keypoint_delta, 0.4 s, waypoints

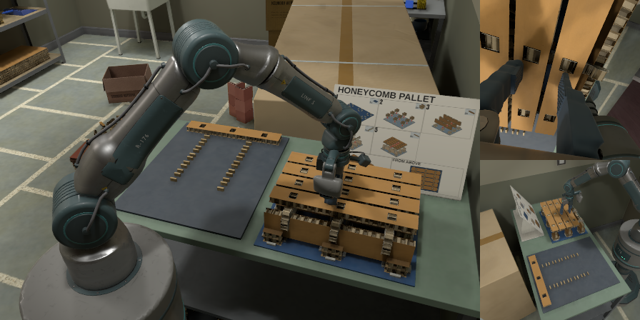R 211 739 826, 0 100 0, -37 0 -93, 61. Base. Camera 872, -3 58 81, 100 5 0

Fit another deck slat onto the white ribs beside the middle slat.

R493476511501500500501501500
